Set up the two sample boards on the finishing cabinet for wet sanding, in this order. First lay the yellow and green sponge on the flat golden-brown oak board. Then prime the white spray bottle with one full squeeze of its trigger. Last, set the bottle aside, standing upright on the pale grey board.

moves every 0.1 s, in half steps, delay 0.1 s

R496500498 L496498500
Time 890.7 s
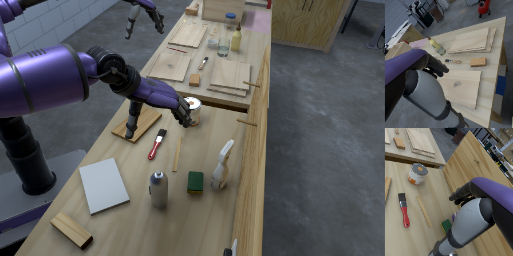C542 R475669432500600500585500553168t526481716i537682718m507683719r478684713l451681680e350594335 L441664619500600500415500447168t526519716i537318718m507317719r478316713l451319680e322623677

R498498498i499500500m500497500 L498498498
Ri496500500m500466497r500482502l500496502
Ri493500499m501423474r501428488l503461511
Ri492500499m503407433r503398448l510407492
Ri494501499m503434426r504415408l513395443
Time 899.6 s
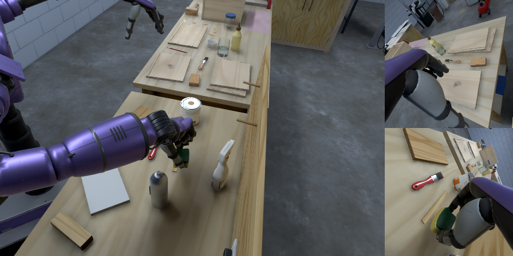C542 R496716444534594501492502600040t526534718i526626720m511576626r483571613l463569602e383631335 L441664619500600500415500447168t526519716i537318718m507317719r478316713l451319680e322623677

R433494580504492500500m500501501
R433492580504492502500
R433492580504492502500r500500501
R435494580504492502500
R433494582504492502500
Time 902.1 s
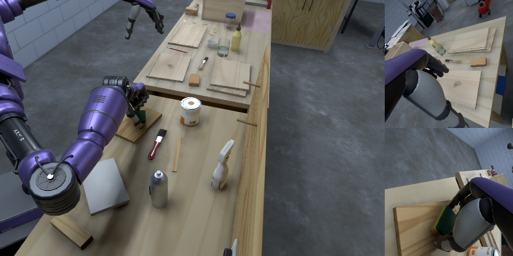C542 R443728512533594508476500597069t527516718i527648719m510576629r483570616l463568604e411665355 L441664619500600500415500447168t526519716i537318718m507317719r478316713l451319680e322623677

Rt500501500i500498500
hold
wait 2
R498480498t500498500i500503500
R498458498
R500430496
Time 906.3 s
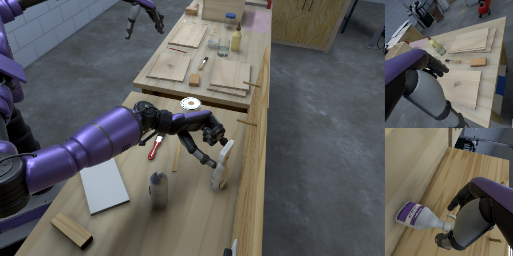C542 R539699427574546450556501583052t526528718i526636719m510576630r483570616l463569604e391640339 L441664619500600500415500447168t526519716i537318718m507317719r478316713l451319680e322623677

R512498488t500507499i500494499m500500498r500500498l500500499
Rt499500500i499500500m500500501r500500501l500500501
Rt500499500i500501500
Rt500502501i500497501m500500501r500500501
Rt500505500
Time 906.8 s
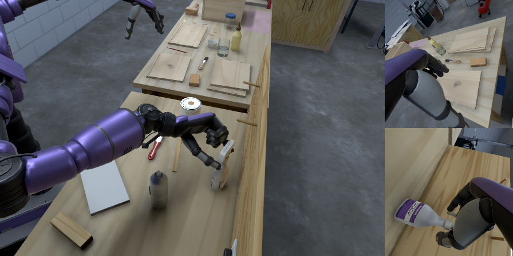C542 R541699425574545451555500583049t526530718i526634719m511576630r483570616l463568605e391639339 L441664619500600500415500447168t526519716i537318718m507317719r478316713l451319680e322623677

Rt500506500
Rt500507500i500499500
Rt500505500
Rt500505500
Rt500506500
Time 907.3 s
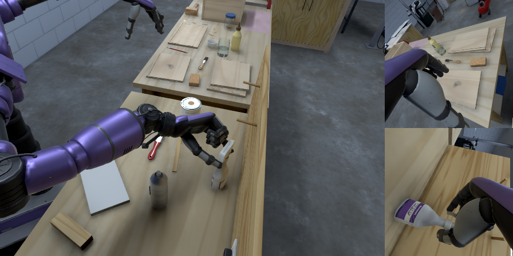C542 R541699425574545451555500583038t526539718i527631720m511576630r483570616l463568605e391639339 L441664619500600500415500447168t526519716i537318718m507317719r478316713l451319680e322623677

Rt500506500
Rt500507500
Rt500507500
Rt500506500
Rt500508498i500490498m500500498r500500498l501500498
Rt501516496i501480497m500500494r500500495l501500495
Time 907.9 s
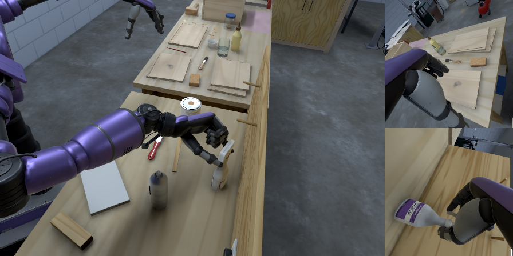C542 R541699425574545451555500583030t526547718i526631720m511576630r483570616l463568605e391639339 L441664619500600500415500447168t526519716i537318718m507317719r478316713l451319680e322623677

Rt502524493i503473494r500500495
Ri502477495m500500494r500500495l501501496
Rt502523494i502481496m500500494r500500495l501501496
R498494498r500501495l501501496
Rm500500495r500501495l501501496
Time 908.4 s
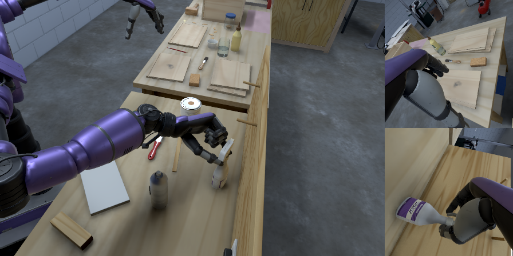C542 R541700425574546451555500583018t526554716i527621718m511576620r483570608l463570597e391639339 L441664619500600500415500447168t526519716i537318718m507317719r478316713l451319680e322623677

Ri502480496m500500495r499501495l500501496
Rm500500495r499501495l500501496
Rt502520494m500501495r499501495l500501496
hold
R496494498m500502497r500502497l500502498
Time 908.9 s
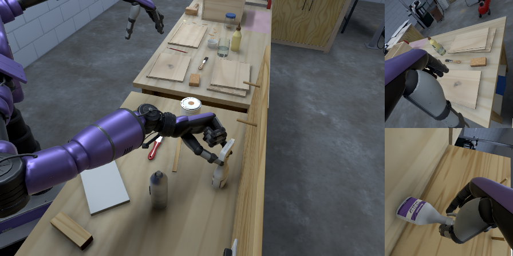C542 R541699425574546451555500583018t527554717i527621719m511576612r483571600l462572591e391639339 L441664619500600500415500447168t526519716i537318718m507317719r478316713l451319680e322623677

hold
Rm500502499r499503499l500501499
R498494500
Rr499503499
Rt501510497i501490498r500501499
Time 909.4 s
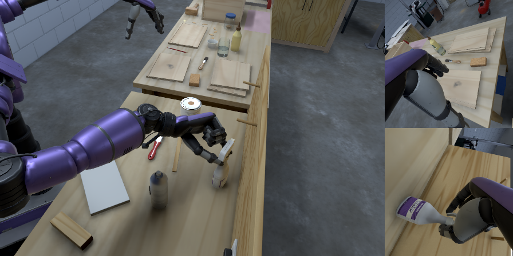C542 R541699425574546451555500583019t528555717i527621719m511579610r482574598l461573589e391639339 L442664619500600500415500447168t526519716i537318718m507317719r478316713l451319680e322623677

Rt499500500i500499500m500499500r501499500
Rt500499500i500501500
Rt499498500i500502500r500499500
Rt499500499i500500499
Rt499494499i500501499m500499505r499499503l500499503
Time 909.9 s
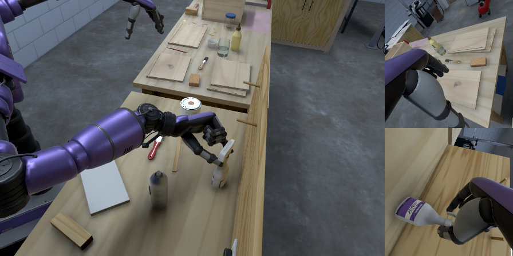C542 R541699425574546451555500583030t528547718i527629720m511578610r483573598l461573589e391639339 L441664619500600500415500447168t526519716i537318718m507317719r478316713l451319680e322623677

Rt498491499m500499510r500498507l502495505
Rt498491500i500501500m500499510l501497509
R498498496t498497500i499501500m500499515r500498514l502497512
R504498494t499506500i499498500m500499509r500499509l501500508
R504498492t500511499i500493499m500500499r499501501l501501499
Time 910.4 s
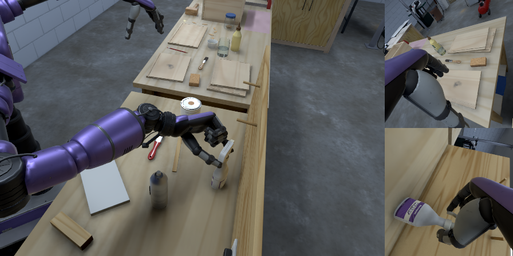C542 R541699425574545451555500583039t526538717i527631719m511576626r483570611l463568601e391639339 L441664619500600500415500447168t526519716i537318718m507317719r478316713l451319680e322623677

Rm500500494r500500495l501501496
R496492498t500507499i501493499m500500494r500500495l501501496
R494482498i501493500m500500495r500501495l501501496
R492468496m500500495r500501495l501501496
R490452496t498507499m500500495r500501495l500501496
